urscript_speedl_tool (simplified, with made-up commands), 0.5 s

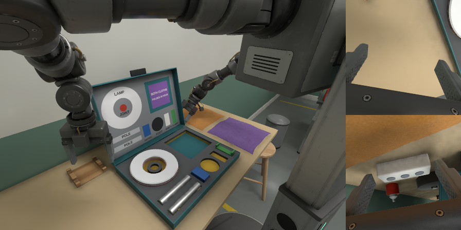R 50 519 927, -57 76 -30, 47 0 -88, 88. L -236 364 400, 0 100 0, 100 0 8, 100. Base. Camera 546, 1 47 88, 100 -2 0

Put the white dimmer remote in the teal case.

right: speedl(in_tool([0.000, 0.000, 0.000, 0.00, 0.00, 0.00]), a=5)
right: rq_move(85)
left: speedl(in_tool([0.000, 0.000, 0.000, 0.00, 0.00, 0.00]), a=5)
left: rq_move(24)
set_base([0.000, 0.000, 0.000])
